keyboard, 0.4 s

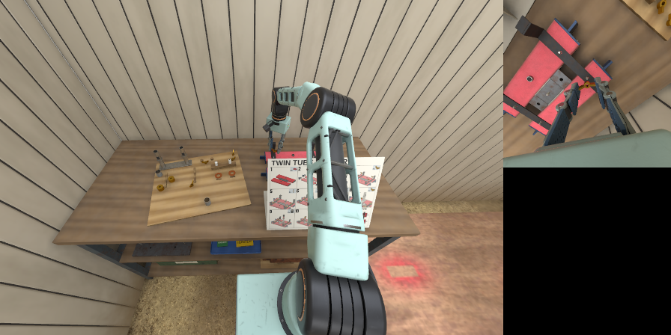R 120 632 696, 0 100 0, -87 0 49, 35. Base. Head -2 48. Camera 728, 0 75 66, 100 0 0

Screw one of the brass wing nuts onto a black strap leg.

> f25 s1 j1 x35
